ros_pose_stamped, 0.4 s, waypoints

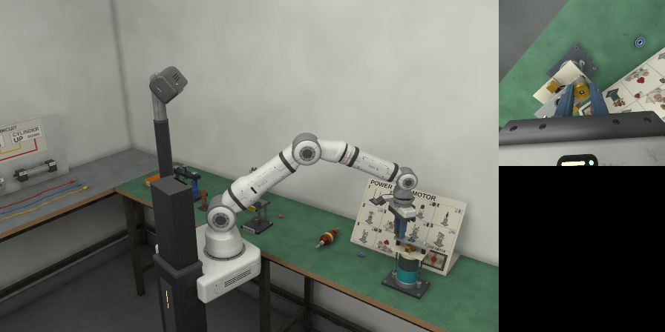R 544 -455 1015, 0 0 -100, 45 89 0, 24. Base. Camera -795 -1213 1899, 59 71 -38, 77 -64 -3
pose: {position: {x: 0.5443, y: -0.4555, z: 1.0154}, orientation: {x: 0.231, y: 0.973, z: -0.002, w: 0.001}}
gripper: {position: 0.0238}
base: {forward: 0.0000, left: 0.0000, turn_left: 0.000}

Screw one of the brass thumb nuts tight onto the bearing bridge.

pose: {position: {x: 0.5441, y: -0.4542, z: 1.0151}, orientation: {x: 0.615, y: 0.789, z: -0.002, w: 0.000}}
gripper: {position: 0.0000}
base: {forward: -0.0001, left: 0.0000, turn_left: 0.000}
